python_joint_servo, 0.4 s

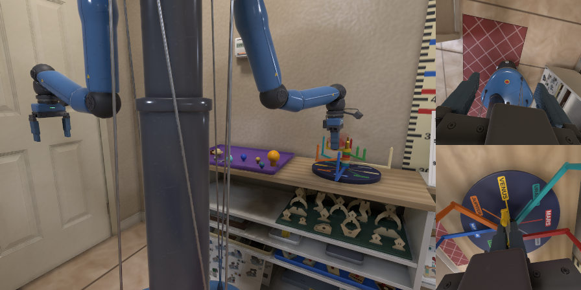R joints 73 15 83 -3 -95 -119, 211 -676 113, -5 -6 -100, 72 -70 1, 9. L joints 53 -5 119 1 -112 -3, 279 451 186, 2 3 -100, 76 -65 0, 94. Torso joints 768. Base. Camera -702 -29 339, 97 -15 -21, -15 -99 -1
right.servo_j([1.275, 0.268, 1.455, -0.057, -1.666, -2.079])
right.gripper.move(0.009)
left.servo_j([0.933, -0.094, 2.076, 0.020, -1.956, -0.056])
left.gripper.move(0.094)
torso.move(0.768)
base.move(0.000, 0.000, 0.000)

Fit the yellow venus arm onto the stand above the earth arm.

right.servo_j([1.275, 0.269, 1.452, -0.058, -1.664, -2.080])
right.gripper.move(0.022)
